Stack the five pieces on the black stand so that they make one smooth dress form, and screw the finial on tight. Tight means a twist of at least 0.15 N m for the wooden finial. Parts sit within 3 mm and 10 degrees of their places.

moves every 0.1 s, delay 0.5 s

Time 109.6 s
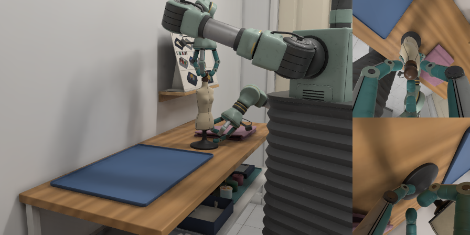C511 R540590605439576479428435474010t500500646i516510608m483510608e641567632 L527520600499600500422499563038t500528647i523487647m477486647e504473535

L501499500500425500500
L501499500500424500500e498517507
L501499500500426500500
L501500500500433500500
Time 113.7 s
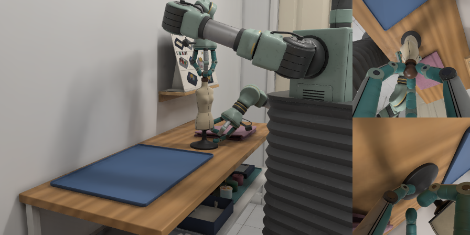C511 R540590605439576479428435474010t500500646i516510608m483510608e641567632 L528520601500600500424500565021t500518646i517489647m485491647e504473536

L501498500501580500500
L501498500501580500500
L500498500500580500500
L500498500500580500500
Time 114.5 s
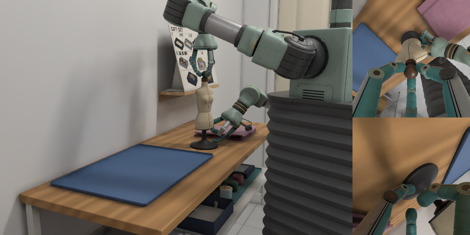C511 R540590605439576479428435474010t500500646i516510608m483510608e641567632 L528520601500600501569499572021t500518646i516490647m485492647e505467534

L501498500500568500500
L501498500500554500500m518506490
L502498499500534500500
Lt500490495i486511492m516505492
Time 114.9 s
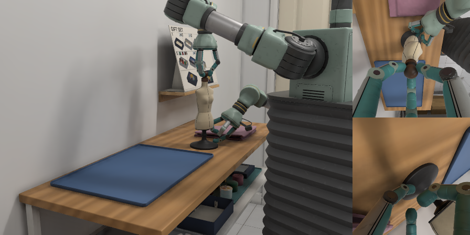C511 R540590605439576479428435474010t500500646i516510608m483510608e641567632 L528520600501600500600499494021t500518646i517490647m485492647e506465534

L502498499t500492497i488510494m513504494
hold
hold
Lt500491496i486510493m514505493
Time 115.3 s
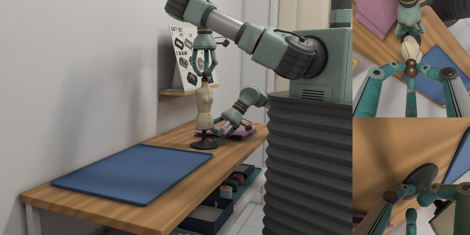C511 R540590605439576479428435474010t500500646i516510608m483510608e641567632 L528520600501600500567499426021t500518646i517490647m485492646e507463533

Lt500489495i485511491m515506492
Lt500491496i486510492m514505493
Rt500490505 Lt500495498i493505497m507503497
L502498500500499500500t500501500i500500501m500500501
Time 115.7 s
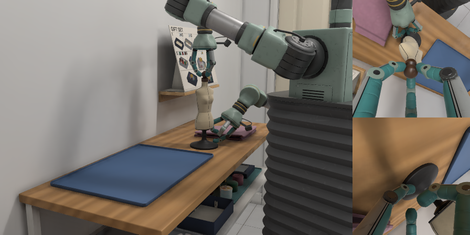C511 R540590605439576479428435474010t500500646i516510608m483510608e641567632 L528520600501600500555499417021t500519646i518490647m486491647e507463533

L502498500500496500500t500502500i501499500m499499500
L502499500500491500500t500503500i502499500m498499500
L501499500500477500500t500504500i503499499m497498499
L500499500500458500500t500507500i506497499m493496499
L500499500500440500500t500505500i504497499
L500499500500430501500m495498500
L500499500500426501500
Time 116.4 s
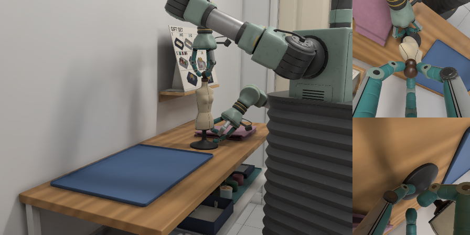C511 R540590605439576479428435474010t500500646i516510608m483510608e641567632 L528520600501600500556499417024t500520647i519489648m484490648e507463533

L501499501500425501500
L501499501501424500500
L501499500501424500500e496511504
L501499500501424500500
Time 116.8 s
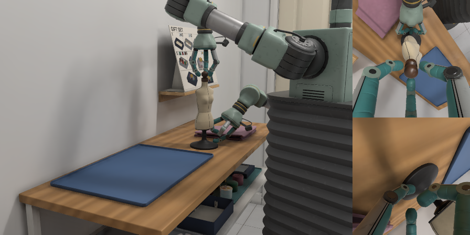C511 R540590605439576479428435474010t500500646i516510608m483510608e641567632 L528520600501600500582499442036t500526647i523487647m478487647e507464533

Rt500489505 L501499499500424500500
L501499500500425500500
L501499499500425500500
L501499500500425500500
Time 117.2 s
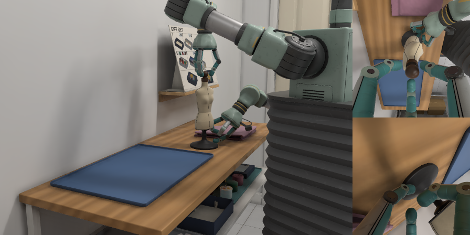C511 R540590605439576479428435474010t500500646i516510608m483510608e641567632 L528520601500600500598500519038t500527647i524486646m476486647e506465534

L501499499500424500500
L501499499500424500500
L501499500500424500500
L501499500500425500500
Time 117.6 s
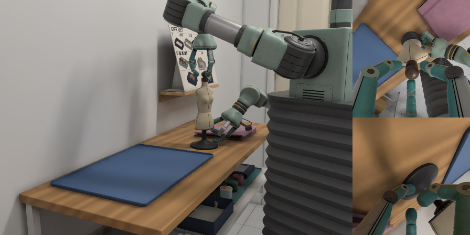C511 R540590605439576479428435474010t500500646i516510608m483510608e641567632 L528520601500600501552500585038t500527647i524486646m476486647e505468534

L501499500500425500500
L502499500500425500500
L501498499500424500500
L501499499500424500500e497515506
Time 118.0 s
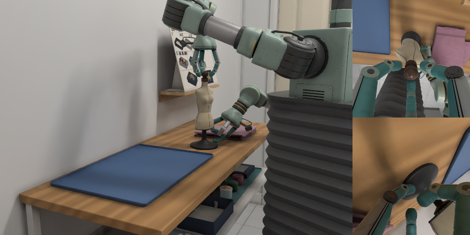C511 R540590605439576479428435474010t500500646i516510608m483510608e641567632 L527520601500600500473499596038t500527647i524486646m476486647e504470535

L501499499500424500500
L501499499500425500500
L501499500500425500500
L501499500500425500500
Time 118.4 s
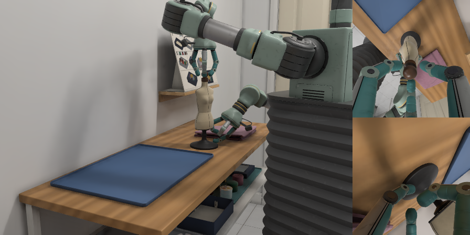C511 R540590605439576479428435474010t500500646i516510608m483510608e641567632 L527520601500600500407500537038t500527647i524486646m476486647e503474536

L501498500500424500500
L501499500500429500500
L501499500500438500500
L501499500500454500500
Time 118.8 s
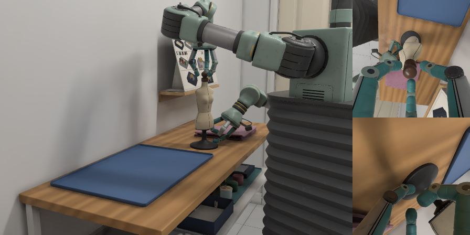C511 R540590605439576479428435474010t500500646i516510608m483510608e641567632 L527520600500600500406500466038t500527647i524486646m476486647e502478537

L501499499500473500500
hold
hold
hold
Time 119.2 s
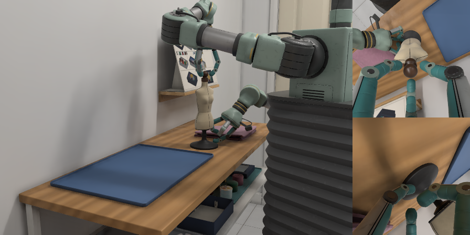C511 R540590605439576479428435474010t500500646i516510608m483510608e641567632 L528520600500600500460500408038t500527647i524486646m476486647e502481539

hold
Lt500496500i497502500m504502500
Rt500490504 Lt500495500i496503500m505503500
Lt500495500
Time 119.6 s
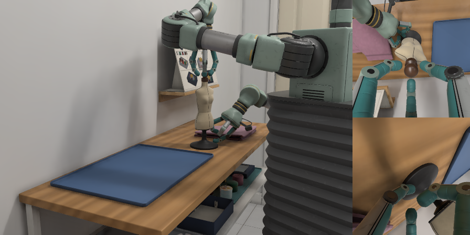C511 R540590605439576479428435474010t500500646i516510608m483510608e641567632 L528520600500600500499500400038t500527647i524486646m476486647e502484539

Lt500495500i496502500m505503500
Lt500495500i496502500m505503500
Lt500495500i496502500m505503500
Rt500490505 Lt500501500i500500499m505503500
Li500500499m505503499
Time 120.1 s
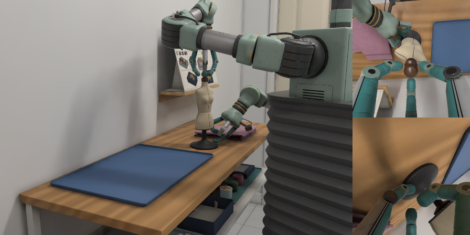C511 R540590605439576479428435474010t500500646i516510608m483510608e641567632 L528520600500600500499500400033t500524647i522487647m479488647e502484539

Lt500493497i493504497m506504497
Lt500488495i488508495m510505494
Lt500488495i487508494m512506493
Rt500491505
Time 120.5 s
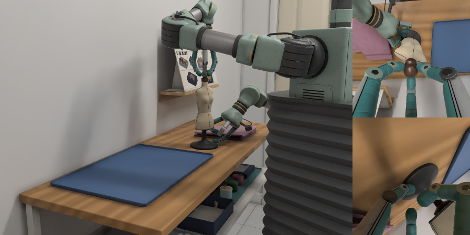C511 R540590605439576479428435474010t500500646i516510608m483510608e641567632 L528520600500600500499500400023t500519647i519489647m485491647e502484539

hold
Lt500490496
hold
L503498500
hold
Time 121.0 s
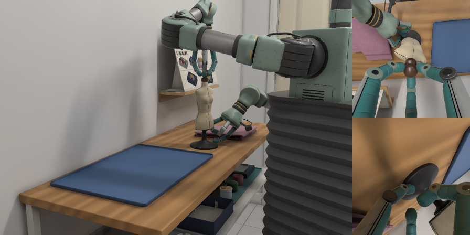C511 R540590605439576479428435474010t500500646i516510608m483510608e641567632 L528520600500600500499500400021t500519646i518489646m487492646e502484539

hold
Lt500489495i487508494m512507493
Lt500488495i485509493m513508492
Lt500486494i484510492m515509491
Li483510491m516509490
L502498500500508500500i484510491
L502498500500523500500
L503499500500542500500
L503499500500559500500
L503499501500571500500
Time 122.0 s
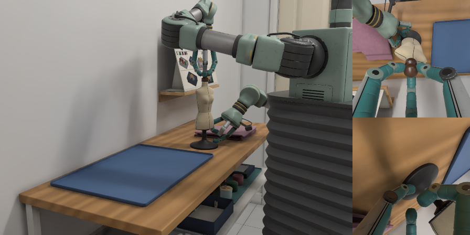C511 R540590605439576479428435474010t500500646i516510608m483510608e641567632 L528520600500600500499500400020t500519647i517489646m486493646e502484539

L503499501500577500500i485512492m517507491
L503499500500579500500
L503499500500580500500e503490498
L503499499500580500500
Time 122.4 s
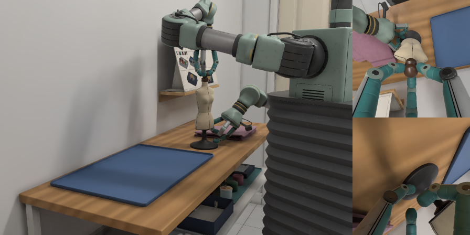C511 R540590605439576479428435474010t500500646i516510608m483510608e641567632 L528520600500600500473500404020t500519647i516489646m486493646e502482539

L503499499500580500500
L502499498500580500500
L502499498500580500500
L502499498500580500500
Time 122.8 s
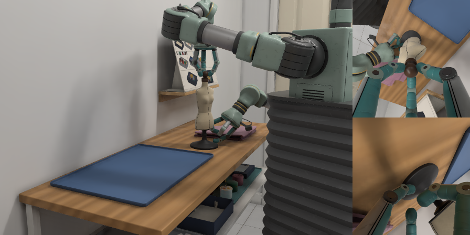C511 R540590605439576479428435474010t500500646i516510608m483510608e641567632 L528520601500600500407500464020t500519647i517489646m486493646e503477538

L502499498500580500500
Rt500490505 L501499498500580500500
L501499498500580500500
L500499498500580500500
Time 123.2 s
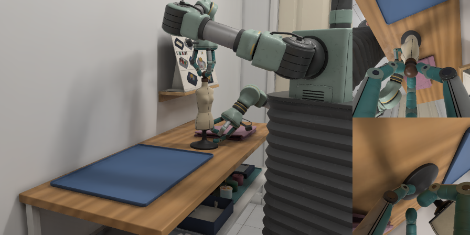C511 R540590605439576479428435474010t500501646i516510608m483510608e641567632 L528520601499600500407500538020t500519647i517489646m486493646e504474537

L500499499500580500500
L500499499500580500500
L499499499500580500500i484512490m516507491
L499499499500580500500
